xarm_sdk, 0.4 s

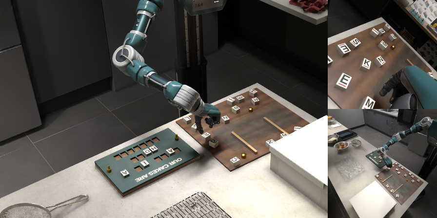R 490 -147 67, 1 1 -100, -42 91 0, 21, tips 15 22 124, 15 72 125, 6 43 74, -10 41 66, -21 40 59. Base. Camera 1990 -693 1268, -80 21 -57, 30 95 -7
arm.set_servo_cartesian([490.3, -146.6, 66.7, 179.9, 0.6, -155.2])
arm.set_gripper_position(182)
arm.move_thumb(14.8, 21.8, 124.0)
arm.move_index(15.0, 71.6, 125.5)
arm.move_middle(6.3, 43.3, 73.7)
arm.move_ring(-10.3, 40.5, 65.8)
arm.move_little(-21.2, 39.6, 58.9)
base.move(0.0, 0.0, 0.0)

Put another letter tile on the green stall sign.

arm.set_servo_cartesian([483.6, -146.8, 41.7, 180.2, 0.3, -156.2])
arm.set_gripper_position(184)
arm.move_thumb(14.9, 21.3, 124.0)
arm.move_index(14.9, 70.9, 125.4)
arm.move_middle(6.3, 43.5, 74.0)
arm.move_ring(-10.4, 40.2, 65.5)
arm.move_little(-21.6, 39.6, 58.4)
base.move(-0.2, -0.1, 0.0)
